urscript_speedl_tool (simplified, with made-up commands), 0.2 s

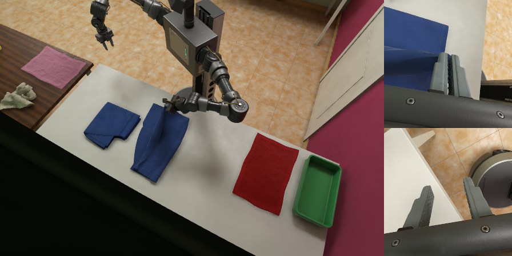R -594 1105 1229, 0 100 0, 66 0 75, 43. L -151 1130 746, -55 68 48, 44 -26 86, 4. Base. Camera 1272, 1 89 45, 100 -1 0

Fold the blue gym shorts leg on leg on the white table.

right: speedl(in_tool([-0.005, -0.006, 0.000, 0.00, 0.00, 0.00]), a=5)
right: rq_move(155)
left: speedl(in_tool([-0.010, 0.004, -0.008, 0.03, -0.01, 0.00]), a=5)
left: rq_move(255)
set_base([0.000, 0.000, -0.01])
